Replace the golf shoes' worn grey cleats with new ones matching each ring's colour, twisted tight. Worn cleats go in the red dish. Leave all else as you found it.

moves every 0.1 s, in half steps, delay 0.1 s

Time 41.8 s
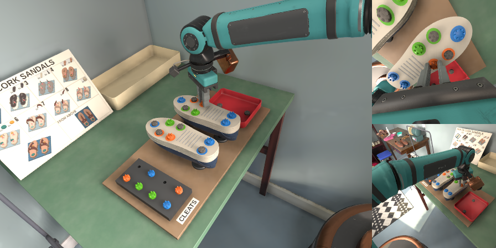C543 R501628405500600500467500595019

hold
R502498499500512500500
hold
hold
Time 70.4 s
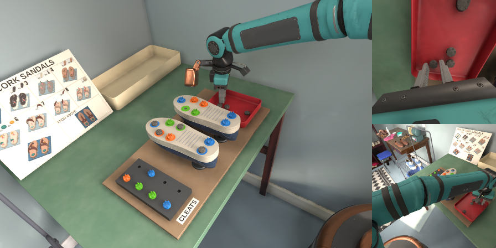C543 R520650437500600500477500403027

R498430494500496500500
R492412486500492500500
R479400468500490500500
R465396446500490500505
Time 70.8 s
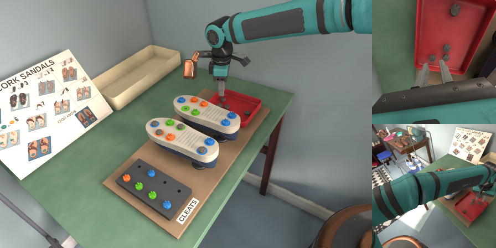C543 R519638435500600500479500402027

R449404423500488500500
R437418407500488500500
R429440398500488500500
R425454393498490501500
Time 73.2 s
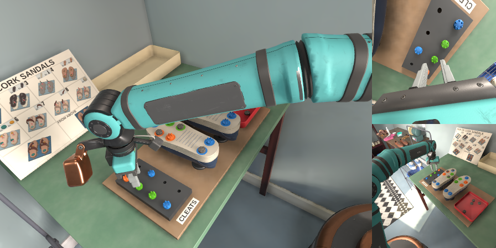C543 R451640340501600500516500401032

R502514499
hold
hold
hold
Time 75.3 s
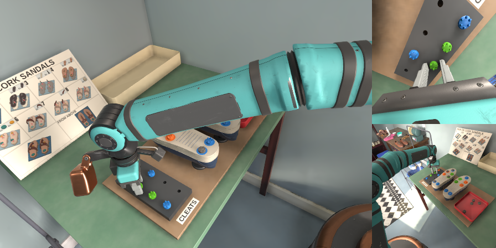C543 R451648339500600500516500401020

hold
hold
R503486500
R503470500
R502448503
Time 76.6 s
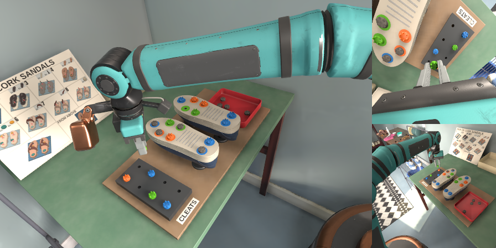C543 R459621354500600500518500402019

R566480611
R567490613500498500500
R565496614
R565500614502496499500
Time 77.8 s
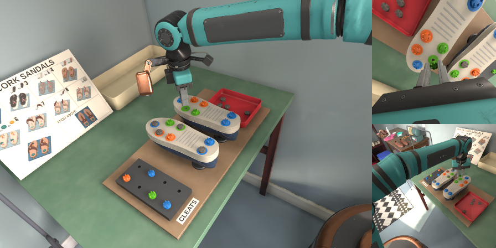C543 R486623401500600500522500402019

R503504500
hold
hold
R504506499
R504512499
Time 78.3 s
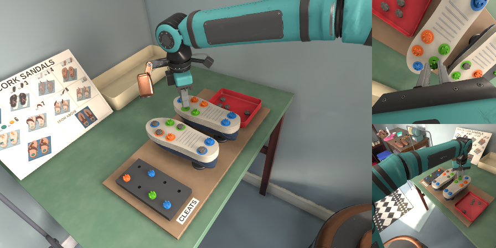C543 R486624401500600500522500402019

R504516499
R503514500
R503512500
R501510502500506500500
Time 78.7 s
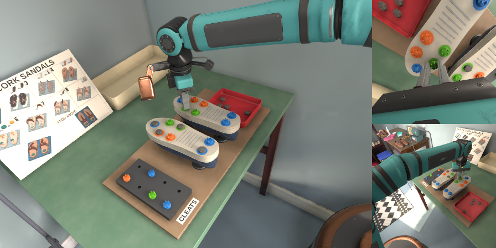C543 R486627401500600500522500402019

R503506500500540500500
R502500499500582500500
R502500499500616500500
R502500499500632500500
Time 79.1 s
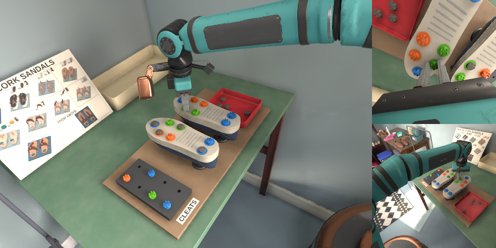C543 R486628401500600500503500400019

R502500499500638500500
R503500500500640500500
R503500500500642500500
R503500500500642500500
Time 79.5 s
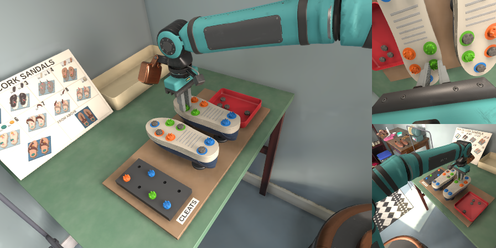C543 R486628401500600500431500428019

R503500500502642499500
R503500500502642499500
R503500500500642500500
R503500500500642500500
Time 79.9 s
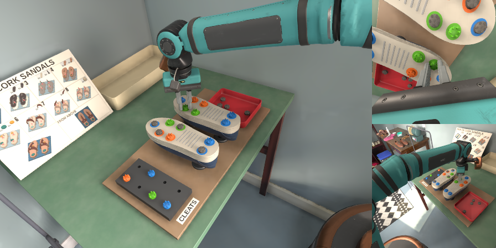C543 R486628401500600500400500503019

R504500502500640500500
R504500502500638500500
R504500502500622500500
R506500501500602500500
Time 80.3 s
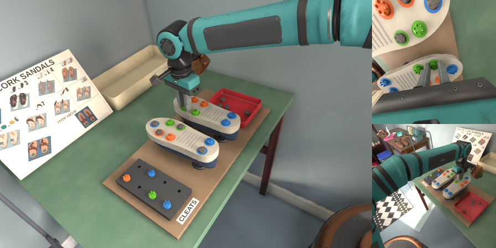C543 R486628401500600500434500575019

R506500501500574500500
R506500501500550500500
R506500501500528500500
hold
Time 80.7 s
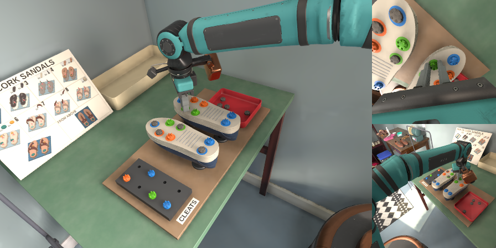C543 R485628401499600500478500598019

hold
hold
hold
R504498499500500497510
R504496499500500497508
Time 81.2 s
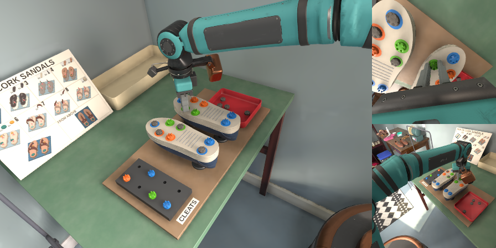C543 R486628401499600500483500598019

R502494499
R502490499500500500500
R502480499
R500468497500500500505
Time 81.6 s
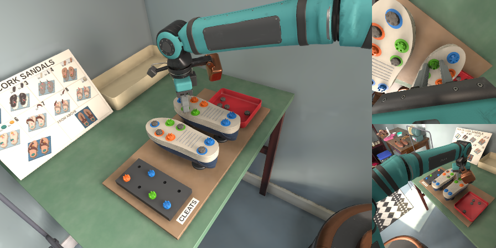C543 R486628401500600500482500598027

R484458487
R463458473
R438470455
R418482442
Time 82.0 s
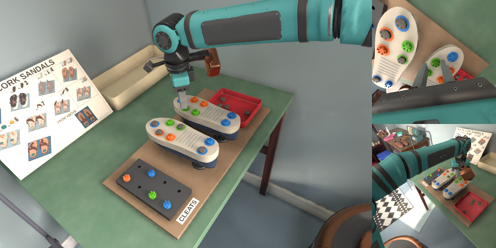C543 R483623399501600500483500598032

R412494437
R416500439498502501500
R431504448
R448510460
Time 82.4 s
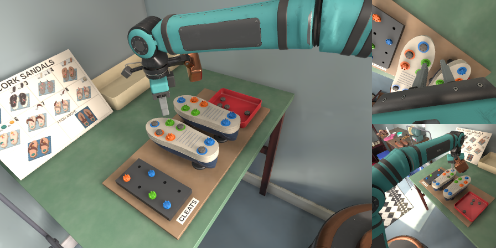C543 R469621389501600500483500598032

R470514475
R486514488
R498508497
hold
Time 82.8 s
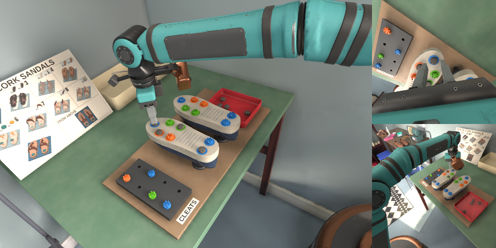C543 R462623384501600500484500599032

hold
hold
R503508500
R501518502501502502500
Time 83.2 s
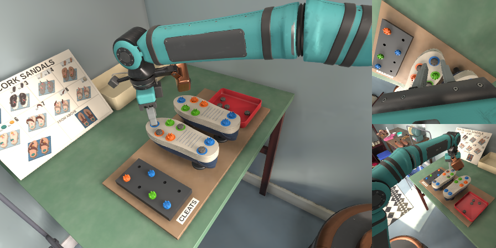C543 R461624384500600500483500599032

R501522502
R503518500
R503510500
R503504500
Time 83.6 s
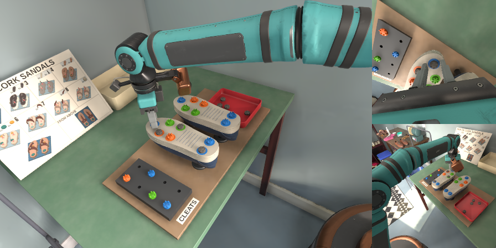C543 R461628384500600500484500599032

hold
R503498500500500500468
hold
hold
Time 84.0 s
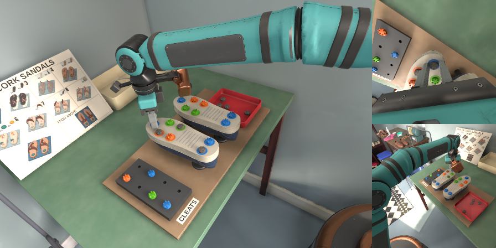C543 R461629384500600500484500599020

R503496500
R503496500500496500500
R503496500500472500500
R503496500500444500500
R503494500500408500500
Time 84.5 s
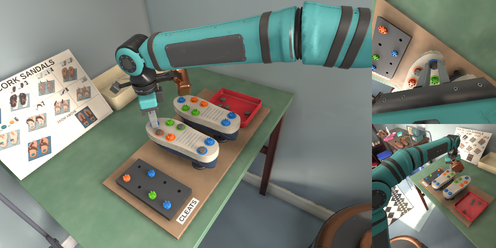C543 R461629384500600500477500597019

R503494500500384500500
R503494500500370500500
R503494500500366500500
R503494500500364500500
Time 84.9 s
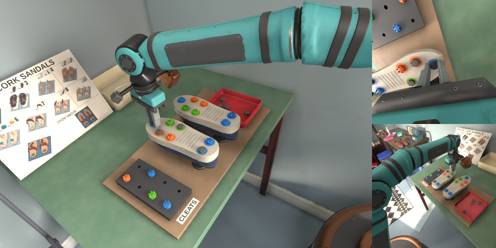C543 R461628384500600500422500562019

R503494500500364500500
R503492500501364502500
R503492500501366502500
R503492500500366500500
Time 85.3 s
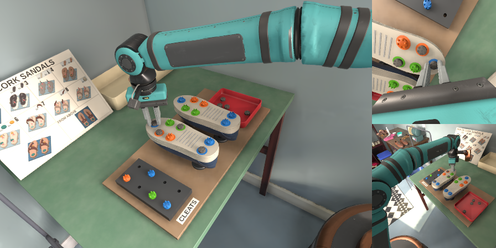C543 R461628384500600500401500487019

R503492500500364500500
R503492500500364500500
R503492500500364500500
R503492500500364500500
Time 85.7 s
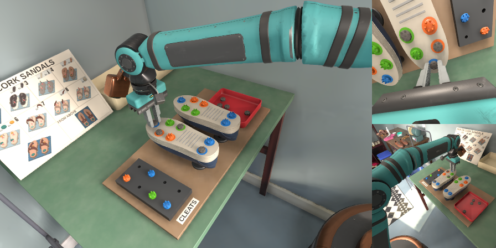C543 R461628384500600500440500420019

R503492500500366500500
R503490500500376500500
R503490500500392500500
R503490500500428500500
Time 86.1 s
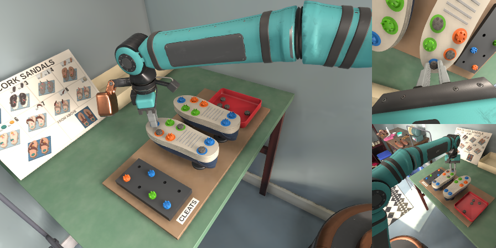C543 R461628384500600500513500401019

hold
hold
hold
hold
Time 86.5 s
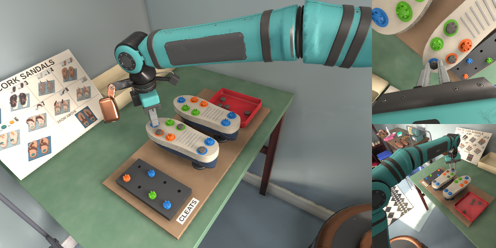C543 R461627384500600500535500406019

hold
R502480499
R506460501
R522442511500508500500
R546436525500516500500
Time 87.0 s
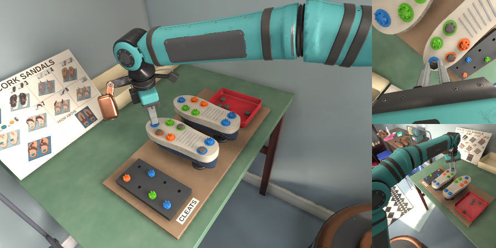C543 R462624384500600500535500406019

R575444546500524500500
R600458558500528500500
R613472566500528500500
R619480569500528500500
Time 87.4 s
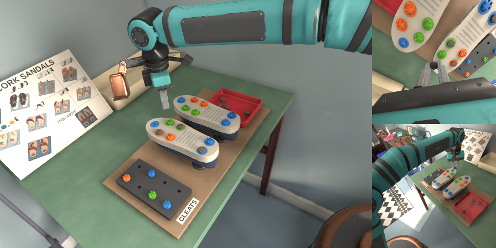C543 R474615392500600500522500402019

R620486571500526500500
R621492572500526500500
R623498571500526500500
R622504569502528499500
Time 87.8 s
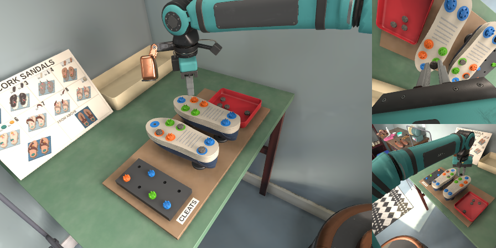C543 R494613404500600499506500400019

R619516569502528499500
R616528569502528499500
R611546565502528499500
R604564560502526499500
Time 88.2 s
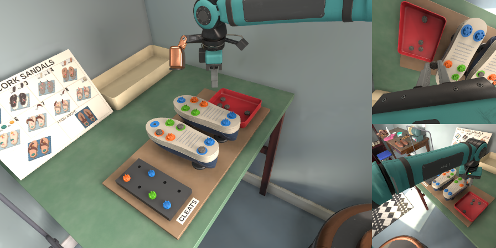C543 R514617416500600500490500401019

R588586550500526500500
R570602539500526500500
R546610525500528500500
R527606514502526499500
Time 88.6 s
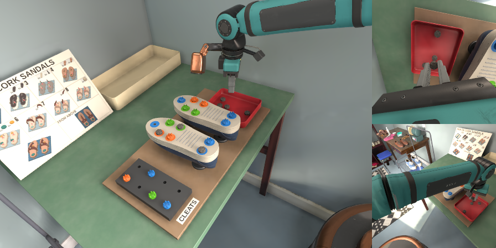C543 R529634425500600499472499404019

R514590504502518499500
R506570501
R502546499
R502526499501500502510
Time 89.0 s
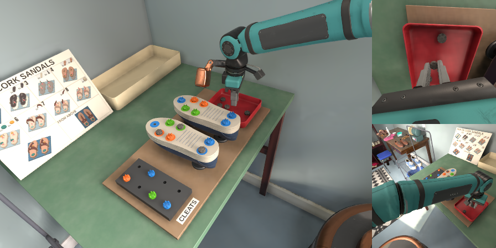C543 R531647425500600500464500407019

R502510499501500502508
hold
hold
hold
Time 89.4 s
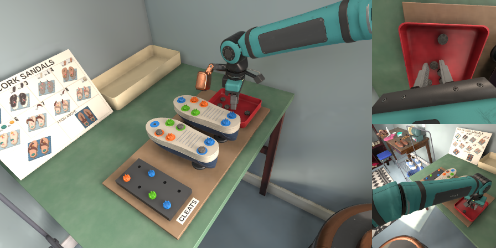C543 R531650425500600500464500407027

hold
hold
hold
R499498498
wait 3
R502480499
R502458499
R499430496500494500500
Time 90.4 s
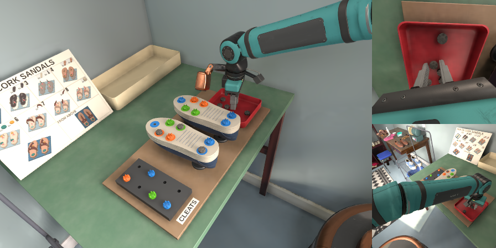C543 R530649425500600500464500407027

R494410489500490500500
R479392476500486500500
R463386460500484500505
R444392440500484500500
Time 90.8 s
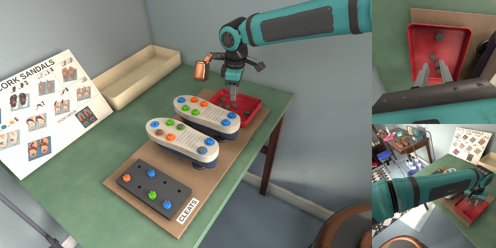C543 R529636424500600500469500405027

R432406424500484500500
R419428411500484500500
R411444404500484500500
R408460400498484501500
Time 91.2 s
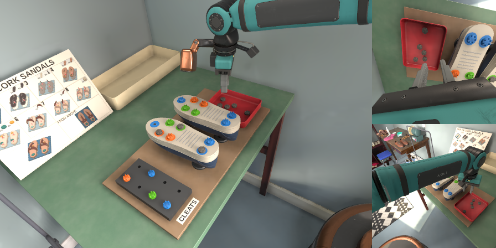C543 R518620413500600501478501402032

R406472398497484500500
R405482397498484501500
R404490395498484501500
R404496395498484501500
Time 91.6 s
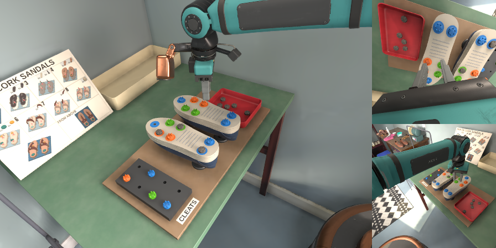C543 R502614396500600500488500401032

R404502395500484500500
R405508397500484500500
R405514397498484501500
R406524398498484501500
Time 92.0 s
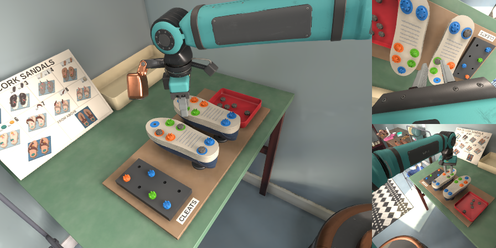C543 R485614378501600501497501400032

R408536400498484501500
R414552405498484501500
R422568414498484501500
R437582430498484501500
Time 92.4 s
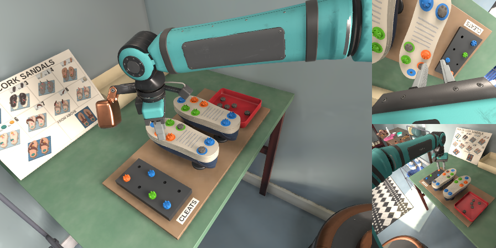C543 R469620361501600500507500400032

R453592448498486501500
R473588466
R486576483
R497554492501498502500
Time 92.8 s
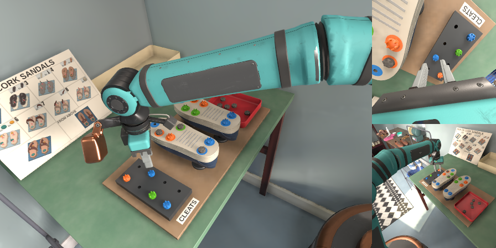C543 R460635351501600500515500401032

R500532497
R503514500
hold
hold
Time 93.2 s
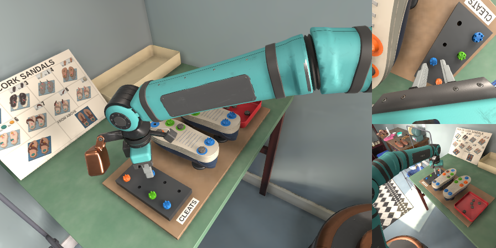C543 R459643350500600501516500401032

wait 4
R503496500
hold
hold
R504508499
R506518501
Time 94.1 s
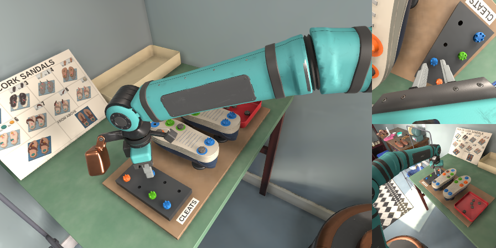C543 R459643350500600501516501401032

R506522501
R503518500
R503510500
hold
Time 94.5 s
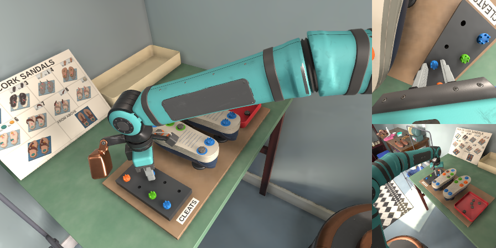C543 R459647350500600501516500401032

hold
R502498499500500500468
hold
hold
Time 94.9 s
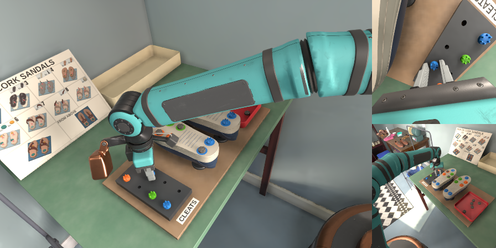C543 R459648350500600501516500401019

R503496500
R503494500
R503484500
R503470500
R503448500498498501500
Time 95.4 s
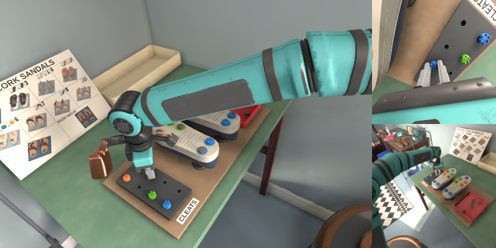C543 R459647350500600501516500401019

R502428503
R503404510500496500500
R503390523500496500500
R506388546500496500500
